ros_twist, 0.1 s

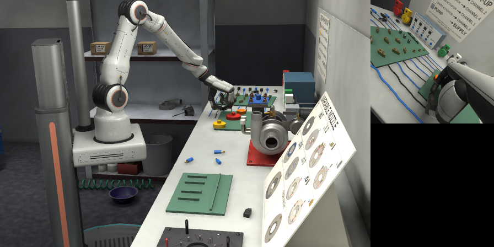R 609 244 840, 6 -1 -100, 98 -16 6, 0, tips 24 50 154, 26 78 157, 9 62 94, -14 58 83, -30 58 75. Base. Camera 27 -1835 1450, 17 94 -30, 98 -19 -3

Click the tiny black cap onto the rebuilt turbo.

twist: {linear: {x: 0.003, y: 0.000, z: 0.005}, angular: {x: 0.00, y: 0.00, z: 0.00}}
gripper: {position: 0.000}
thumb: {thumb_x: 0.000, thumb_y: 0.000, thumb_z: 0.000}
index: {index_x: 0.000, index_y: 0.000, index_z: 0.000}
middle: {middle_x: 0.000, middle_y: 0.000, middle_z: 0.000}
ring: {ring_x: 0.000, ring_y: 0.000, ring_z: 0.000}
little: {little_x: 0.000, little_y: 0.000, little_z: 0.000}
cmd_vel: {linear: {x: 0.000, y: 0.000}, angular: {z: 0.00}}
